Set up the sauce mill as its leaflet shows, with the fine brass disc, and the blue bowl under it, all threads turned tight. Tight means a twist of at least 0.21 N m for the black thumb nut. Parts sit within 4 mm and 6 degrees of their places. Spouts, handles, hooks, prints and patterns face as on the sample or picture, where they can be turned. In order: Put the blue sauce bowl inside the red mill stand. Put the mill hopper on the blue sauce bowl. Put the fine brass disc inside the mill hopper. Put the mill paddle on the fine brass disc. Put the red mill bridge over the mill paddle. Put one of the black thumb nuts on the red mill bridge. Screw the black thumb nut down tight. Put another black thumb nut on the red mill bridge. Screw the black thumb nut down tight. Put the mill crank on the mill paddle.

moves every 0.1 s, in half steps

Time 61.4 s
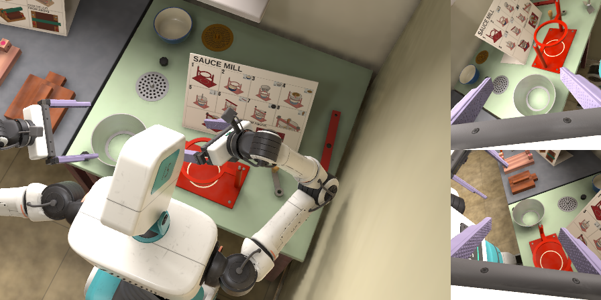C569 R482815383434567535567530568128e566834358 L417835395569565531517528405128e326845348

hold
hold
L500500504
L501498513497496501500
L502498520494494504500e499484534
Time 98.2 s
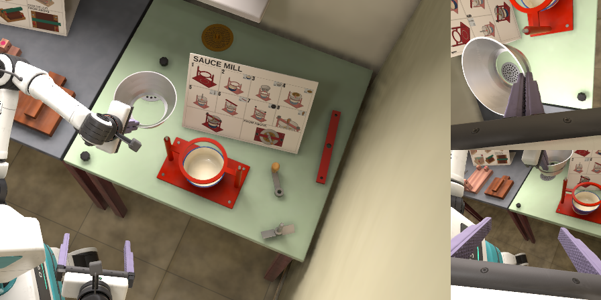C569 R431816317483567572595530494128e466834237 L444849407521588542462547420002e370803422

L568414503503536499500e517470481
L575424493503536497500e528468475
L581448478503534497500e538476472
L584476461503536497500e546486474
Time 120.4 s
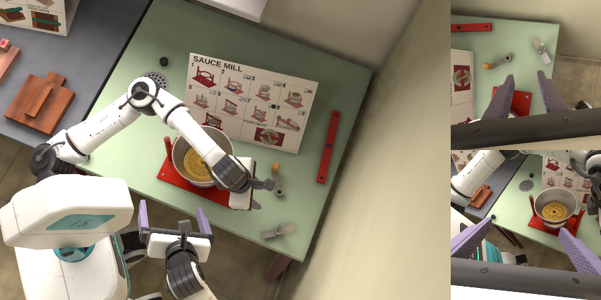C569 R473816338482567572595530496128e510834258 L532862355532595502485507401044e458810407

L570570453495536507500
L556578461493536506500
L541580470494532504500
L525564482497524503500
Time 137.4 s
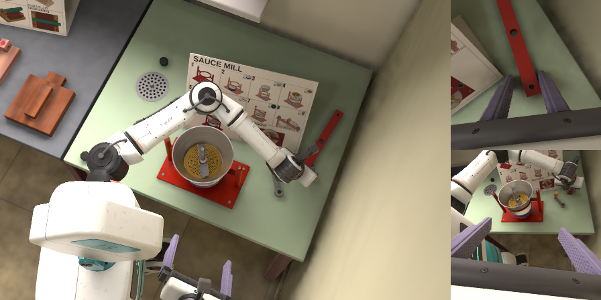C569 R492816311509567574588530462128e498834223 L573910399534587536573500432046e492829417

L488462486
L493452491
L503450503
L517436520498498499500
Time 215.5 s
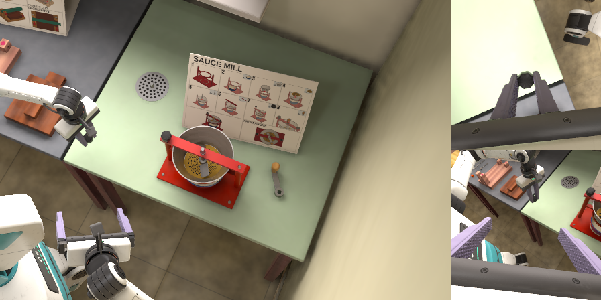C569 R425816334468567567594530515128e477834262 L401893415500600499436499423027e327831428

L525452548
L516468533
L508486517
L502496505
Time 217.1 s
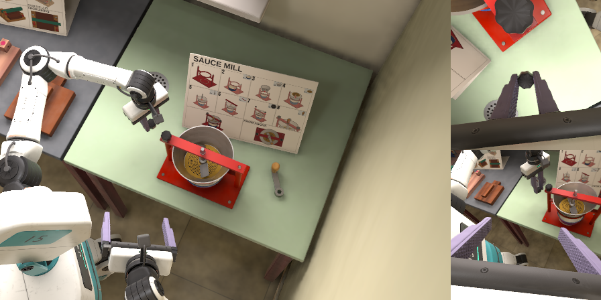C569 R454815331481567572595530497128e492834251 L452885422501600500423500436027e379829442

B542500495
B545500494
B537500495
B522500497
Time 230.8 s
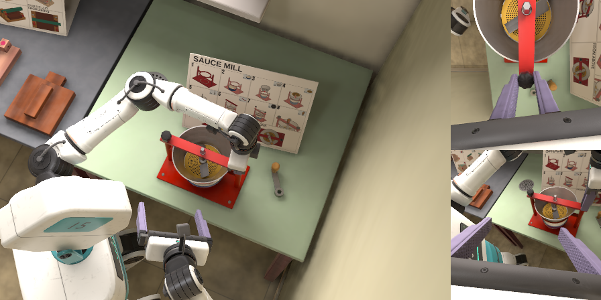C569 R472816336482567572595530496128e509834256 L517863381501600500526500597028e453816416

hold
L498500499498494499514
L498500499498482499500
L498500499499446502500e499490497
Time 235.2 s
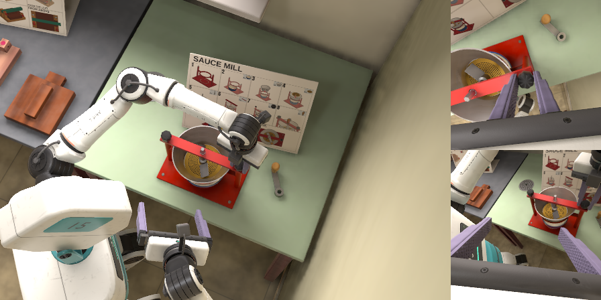C569 R472816336482567572595530496128e509834256 L517864381500600499578499438029e450805414

L500500500501608498500e500506504
L500500500501608498500
L500500500501610498500
L500500500499610497500
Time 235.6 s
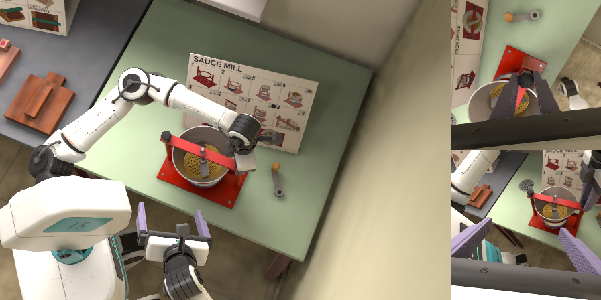C569 R472816336482567572595530496128e509834256 L517864381500600500508500400029e451807414

L500500500499608497500
L500500500499608497500
L500500500499610497500
L501500498501610498500
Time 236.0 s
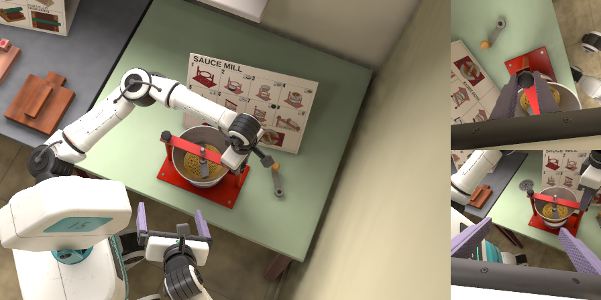C569 R472816336482567572595530496128e509834256 L517864381500600500433500426029e451810415

L501500498500608500500
L501500498501608498500e499504502
L498500499501610498500
L498500499501610498500
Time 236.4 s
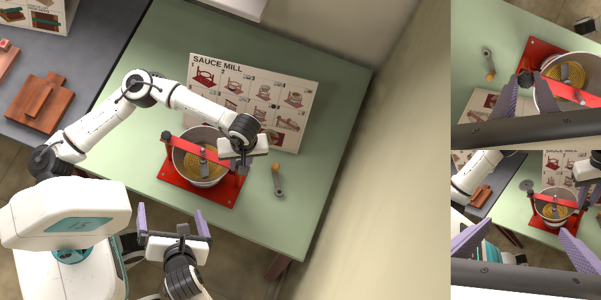C569 R472816336482567572595530496128e509834256 L517864381500600500400500498029e452812415

L498500499501608498500
L499500497499608497500
L499500497499610497500
L498500499499610497500
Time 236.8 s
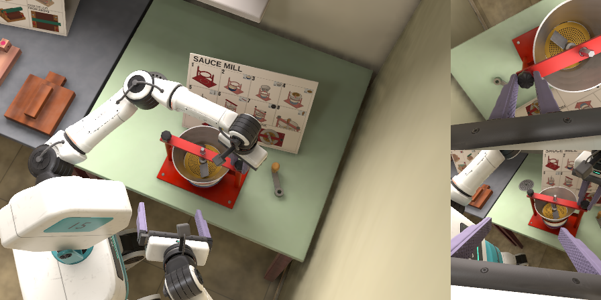C569 R472816336482567572595530496128e509834256 L517864381500600500430500571029e453814415

L498500499499610497500
L498500499498610499500
L498500499498604499500
L498500499498580499500e496500505
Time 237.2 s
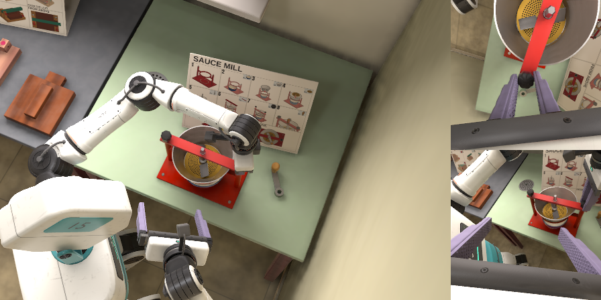C569 R472816336482567572595530496128e509834256 L517864381500600500503500600029e453816415

L498500499498550499500
L498500499498524499500
L498500499498508499500
hold
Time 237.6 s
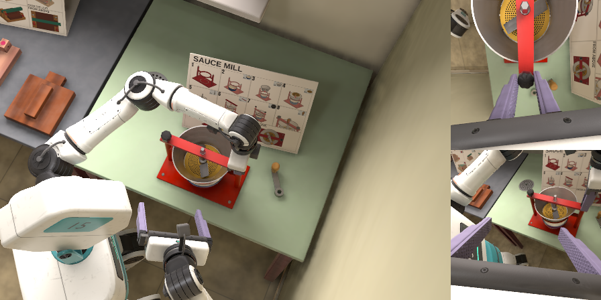C569 R472816336482567572595530496128e509834256 L517864381500600500527500596029e453815415

hold
L498500499498494499513
L498500499498482499500
L498500499498446499500
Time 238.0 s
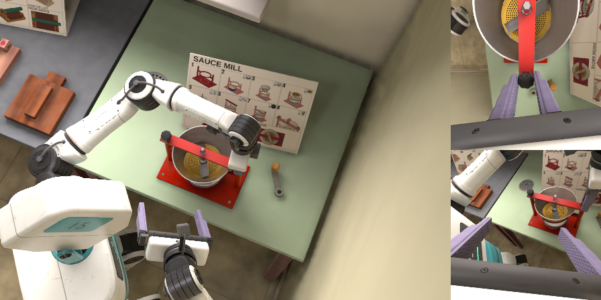C569 R472816336482567572595530496128e509834256 L517864381500600500522500598029e453815415

L498500499498408499500
L498500499497392501500
L500500500498390499500
L500500500498390499500
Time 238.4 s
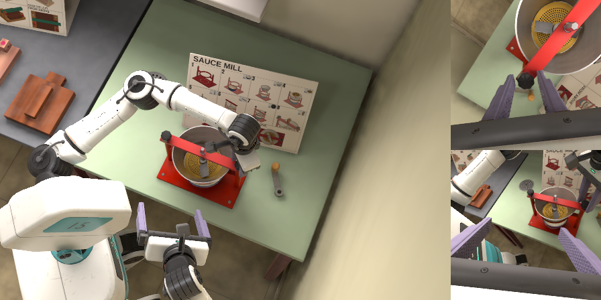C569 R472816336482567572595530496128e509834256 L517864380501600500451500587042e453814416

L500500500498390499500
L500500500499392502500e496490498
L500500500499392502500
L500500500500392500500
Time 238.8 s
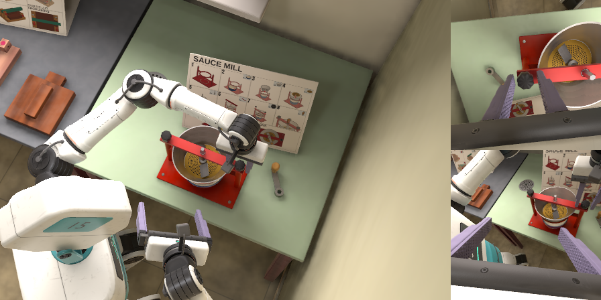C569 R472816336482567572595530496128e509834256 L517864380500600500403500524042e452813415

L500500500500390500500
L500500500497390501500
L500500500498392499500e496486498
L500500500500392500500
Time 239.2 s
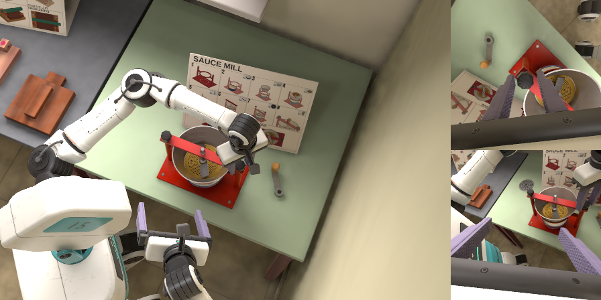C569 R472816336482567572595530496128e509834256 L517864381501600499416500446042e451811415

L500498500500392500500
L500500500499390502500
L500500500499390502500
L500500500500392500500
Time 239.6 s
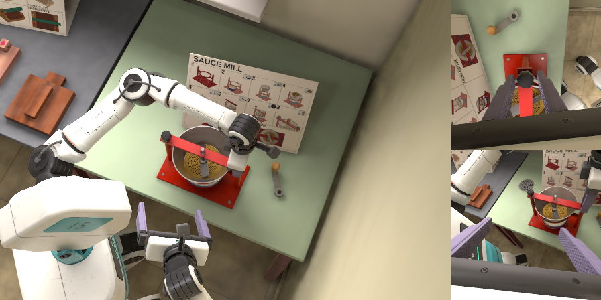C569 R472816336482567572595530496128e509834256 L517864381500600499483499402042e451808415

L500500500500392500500
L500500500500392500500e493482497
L500500500500392500500
L500500500500390500500
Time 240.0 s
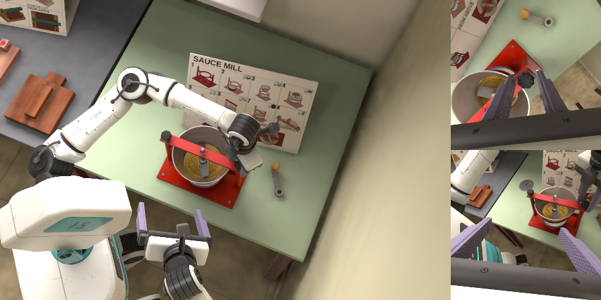C569 R472816336482567572595530496128e509834256 L517864381501600500559499419042e450805414

L500500500500390500500
L500500500498392499500
L500500500497392501500
L500500500499392502500
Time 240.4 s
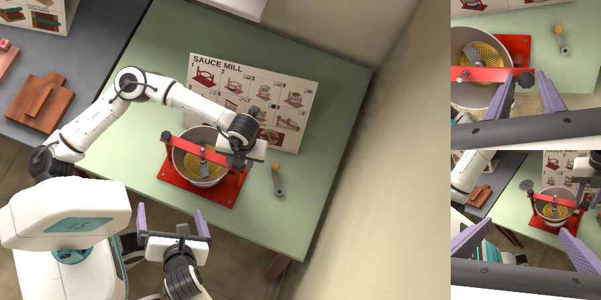C569 R472816336482567572595530496128e509834256 L517864381501600499599499488042e449803414

L501500498499396502500
L500500500500420500500
L499498502500448500500e496486494
L500500500500476500500
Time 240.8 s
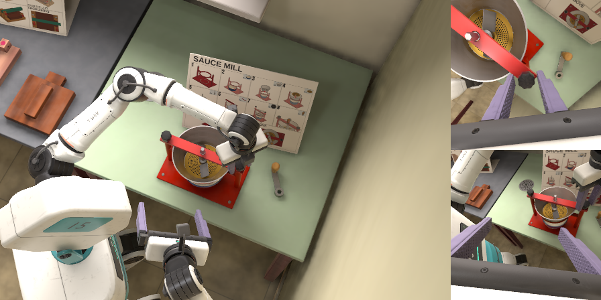C569 R472816336482567572595530496128e509834256 L517864381501600499588500547042e448800412

hold
L500500500500500500500
hold
L500500500500500500482
L500500500500506500500
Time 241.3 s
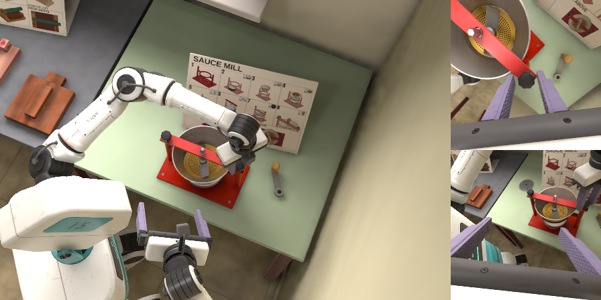C569 R472816336482567572595530496128e509834256 L517864380501600499587500549042e448800412

L500500500500518500500
L499500502500552500500
L500500500500588500500
L498502499502606501500
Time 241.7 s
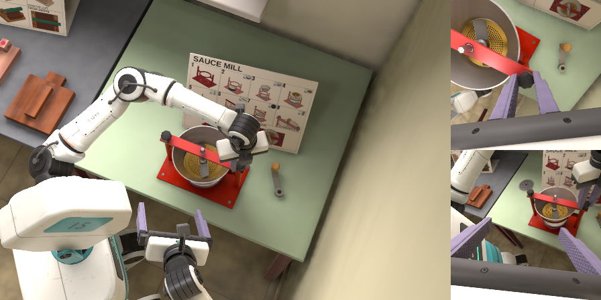C569 R472816336482567572595530496128e509834256 L517864381501600499599500514028e449802413

L498502499501610498500
L498502499500608500494
L500500500500608500500
L500500500500610500500
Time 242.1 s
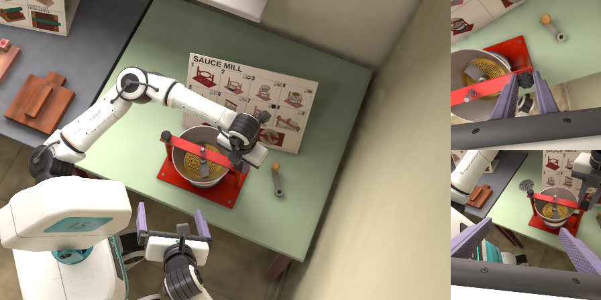C569 R472816336482567572595530496128e509834256 L517864381501600499578499437028e450805414

L500502500501610498500
L500502500501608498500e500506504
L500502500501608498500
L500502500501608498500
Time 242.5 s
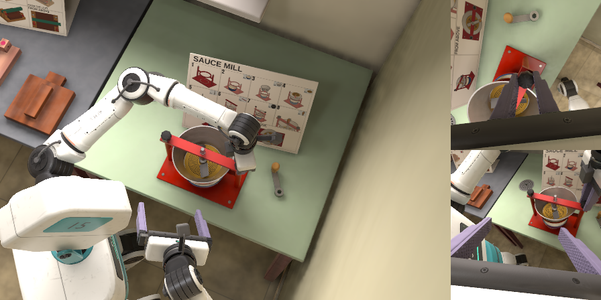C569 R472816336482567572595530496128e509834256 L517864381500600499508499400028e450807415

L500502500501610498500
L500502500501610498500
L500502500501608498500
L500502500501608498500
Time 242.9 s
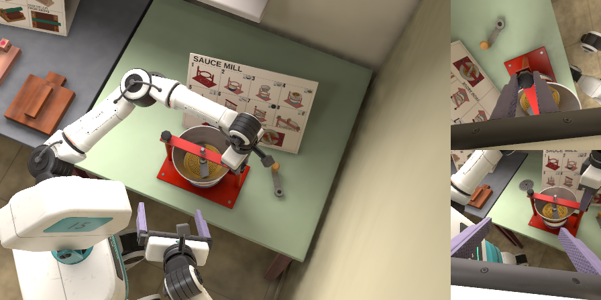C569 R472816336482567572595530496128e509834256 L517864381500600499433499426028e451810415

L500500500502610496500
L500500500502610496500
L498502499499610497500
L498502499499608497500e498504506
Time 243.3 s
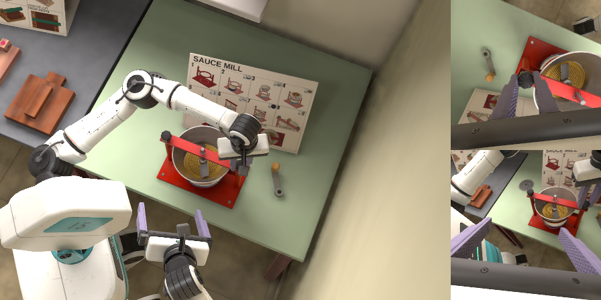C569 R472816336482567572595530496128e509834256 L517864381499600500400499498028e452813415

L498502499499608497500
L498502499499610497500
L498502499499610497500
L498502499499610497500
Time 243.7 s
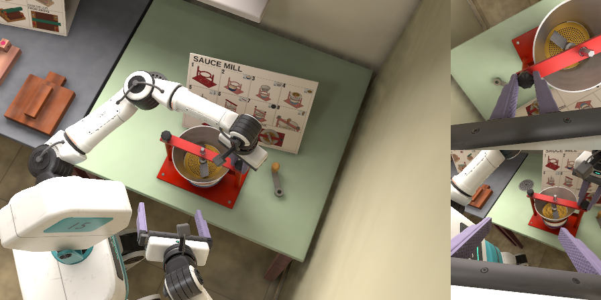C569 R472816336482567572595530496128e509834256 L517864381500600500430500572028e453814415

L498500499499610497500
L498500499498608499500
L498500499498604499500
L498500499498580499500
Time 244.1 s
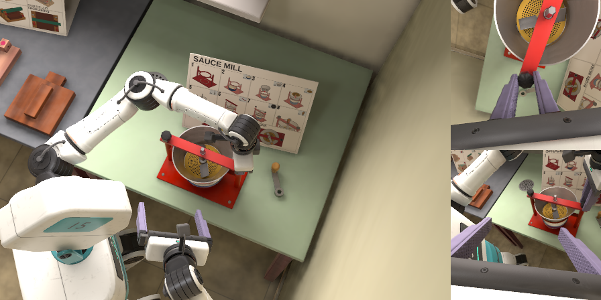C569 R472816336482567572595530496128e509834256 L517864381501600500503500600028e453816416

L498500499498550499500
L498500499498524499500
hold
hold
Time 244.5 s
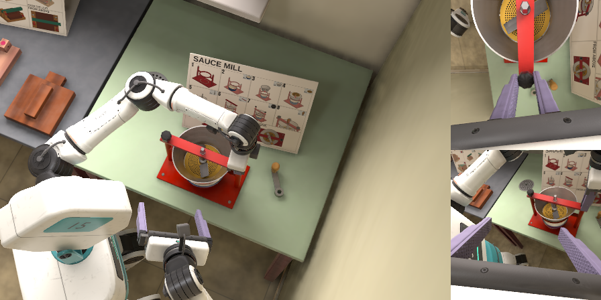C569 R472816336482567572595530496128e509834256 L517864381501600500527500596028e453816416

L498500499500494500514
L498500499499482502500
L498500499497446501500
L498500499497410501500e495490502
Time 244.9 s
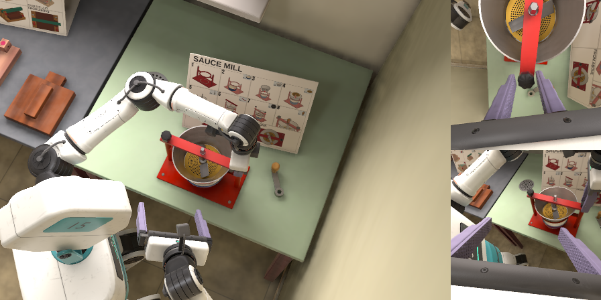C569 R472816336482567572595530496128e509834256 L517864380501600500508500600042e453816416

L500500500500394500500
L502500501500392500500
L500500500499392502500
L500500500497392501500
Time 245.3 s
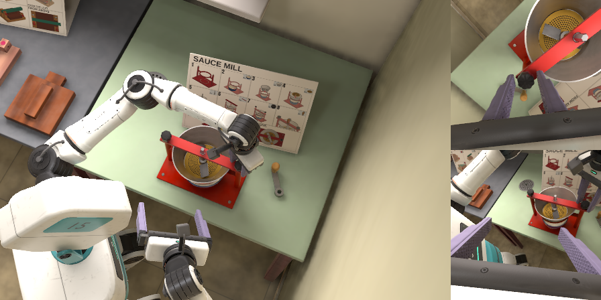C569 R472816336482567572595530496128e509834256 L517864381500600500434501575042e452814416

L500500500500392500500
L500500500500390500500
L500500500500390500500e494486500
L500500500498392499500
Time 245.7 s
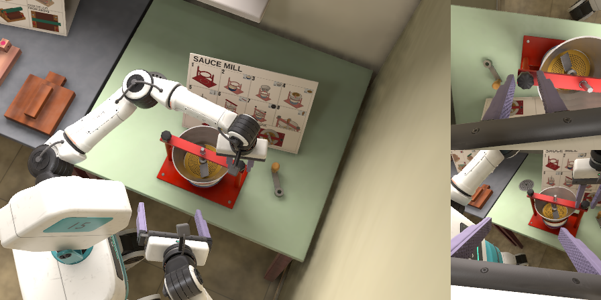C569 R472816336482567572595530496128e509834256 L517864381501600500400501503042e452812415

L500500500498392499500
L500500500499390502500
L500500500499390502500
L500500500500392500500
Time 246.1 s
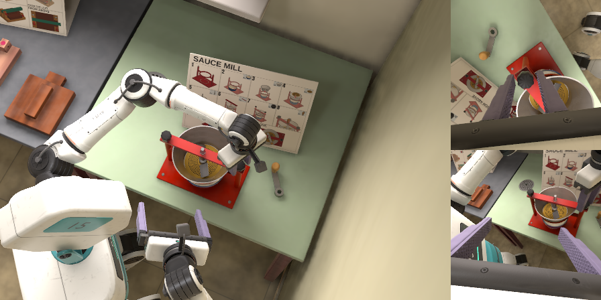C569 R472816336482567572595530496128e509834256 L517864381500600500429500429042e451810415

L500500500500392500500
L500500500500392500500
L500500500498392499500e496484498
L500500500498392499500
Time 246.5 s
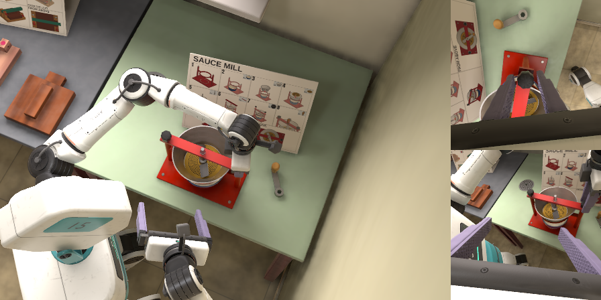C569 R472816336482567572595530496128e509834256 L517864380501600499502499400042e450808415

L500498500499390502500
L500500500499390502500
L500500500500392500500
L500500500500392500500
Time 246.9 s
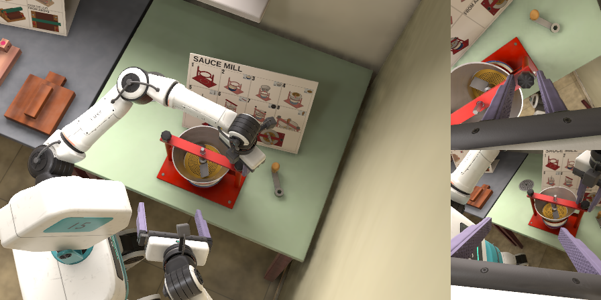C569 R472816336482567572595530496128e509834256 L517864381501600499574499433042e450806414

L500500500500390500500e497482492
L501500498499392502500
L500500500499392502500
L500500500500396500500
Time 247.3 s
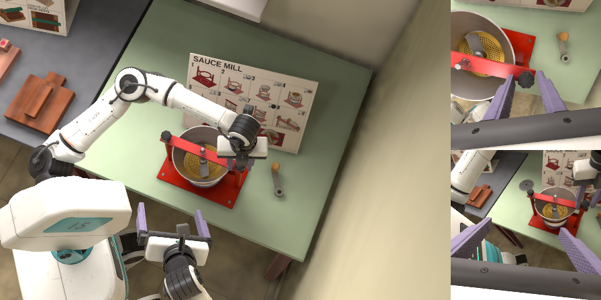C569 R472816336482567572595530496128e509834256 L517864380500600499600500508042e449802413

L500500500500420500500
L500500500500450500500
L500500500500476500500
L500500500500492500500
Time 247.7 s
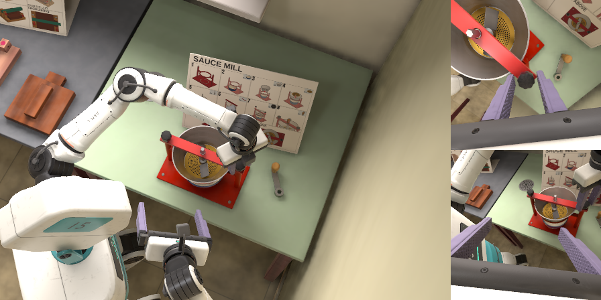C569 R472816336482567572595530496128e509834256 L517864380501600500587500549042e448801412

hold
hold
L500500500500506500482
L500500500500518500500
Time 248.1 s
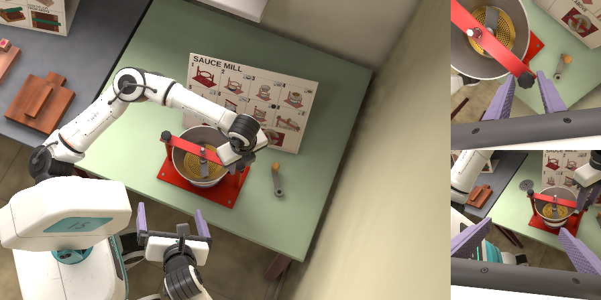C569 R472816336482567572595530496128e509834256 L517864381501600500588500548042e448801412

L500500500500554500500
L498500499500590500500
L498500499500606500500
L498500499500608500493e502510505
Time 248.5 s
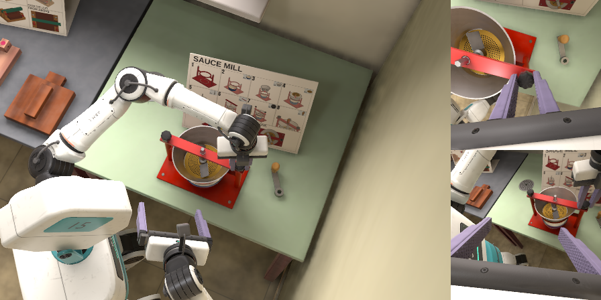C569 R472816336482567572595530496128e509834256 L517864381501600500600499493029e449803413

L500500500500608500504
L500500500501608498500
L500500500501610498500
L500500500501610498500
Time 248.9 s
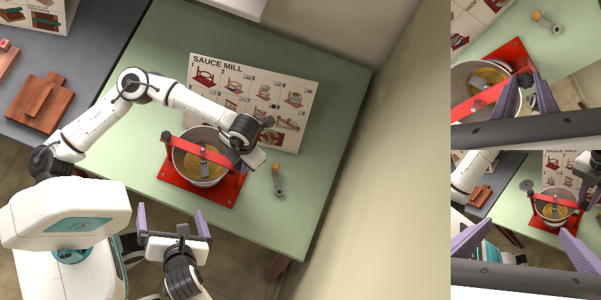C569 R472816336482567572595530496128e509834256 L517864381500600499563499423029e450806414

L500500500501610498500
L500500500501608498500
L500500500501608498500
L500500500501610498500
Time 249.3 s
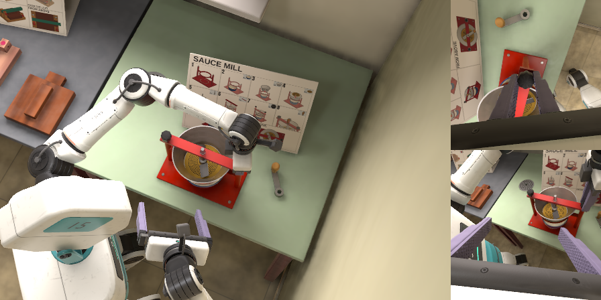C569 R472816336482567572595530496128e509834256 L517864381500600499487499401029e451809415

L500500500501610498500e499504502
L500500500501608498500
L500500500501608498500
L500500500499610497500
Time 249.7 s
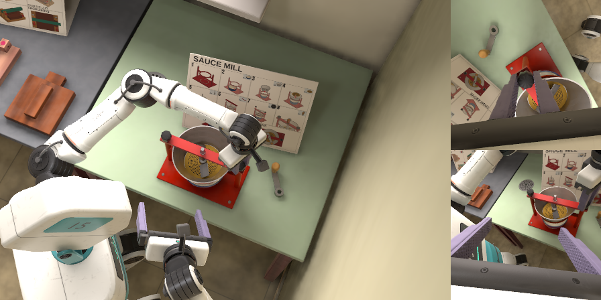C569 R472816336482567572595530496128e509834256 L517864381500600499419499441029e452811415

L500500500499610497500
L498500499499610497500
L498500499499610497500
L499500497499608497500
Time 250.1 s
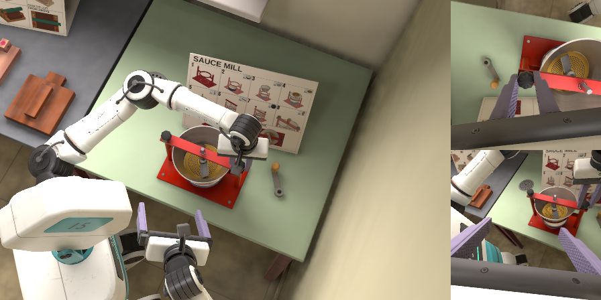C569 R472816336482567572595530496128e509834256 L517864381499600500402499520029e452813415

L499500497499608497500
L498500499499610497500
L498500499499610497500e494504508
L498500499499610497500
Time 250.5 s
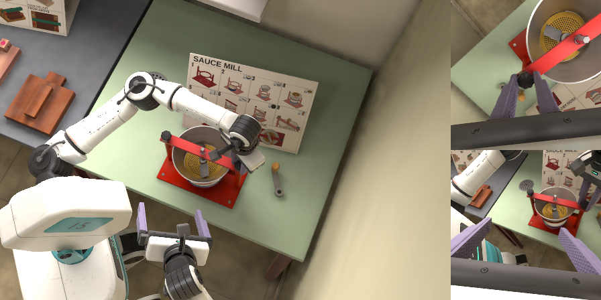C569 R472816336482567572595530496128e509834256 L517864381500600500447500585029e453815415

L498500499498610499500
L498500499498604499500
L498500499498580499500
L498500499498550499500
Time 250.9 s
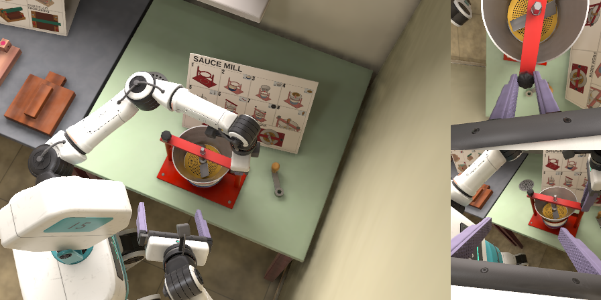C569 R472816336482567572595530496128e509834256 L517864381501600500517500599029e453816416

L498500499498524499500
hold
hold
L498500499497494501513
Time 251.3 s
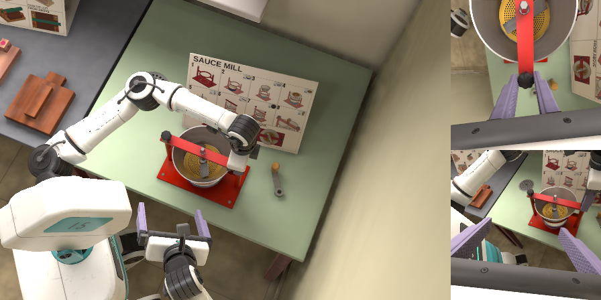C569 R472816336482567572595530496128e509834256 L517864381501600500528500596029e453816416

L498500499497482501500
L498500499497446501500
L500500500497410501500
L500500500499394502500
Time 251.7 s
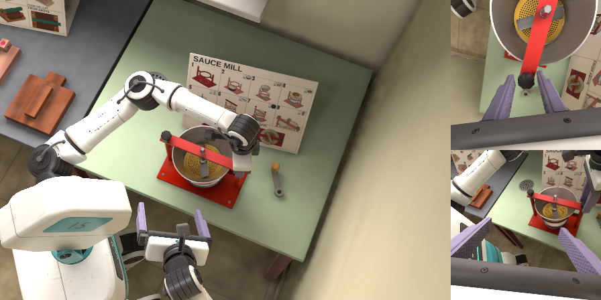C569 R472816336482567572595530496128e509834256 L517864381501600499490501599042e453816416

L500500500499390502500e496486498
L500500500500390500500
L500498500500390500500
L500500500498390499500
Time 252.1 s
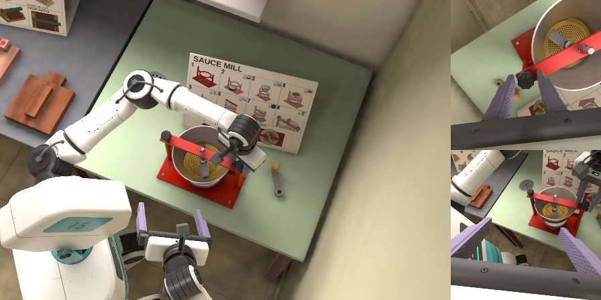C569 R472816336482567572595530496128e509834256 L517864381500600500420500560042e452814416

L500500500498390499500
L500500500499392502500
L500500500499392502500
L500500500500390500500
